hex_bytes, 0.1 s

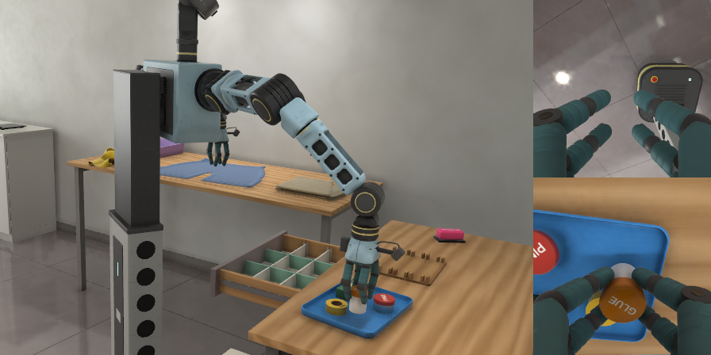R 234 516 1156, 0 100 -1, -50 -1 -87, 15, tips 19 -14 131, 19 16 130, -19 17 131, -19 -17 131. L -173 420 2132, 0 100 0, 50 0 -87, 20, tips 19 18 131, 19 -18 131, -19 -18 131, -19 18 131. Base. Camera 1411, 1 22 98, 100 -5 0

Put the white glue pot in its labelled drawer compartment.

75A7167EF800800800FF480080C8008007EC7F98007EA7F98008197F5800800800800800800D21800800800800800800800800800800800800800800800
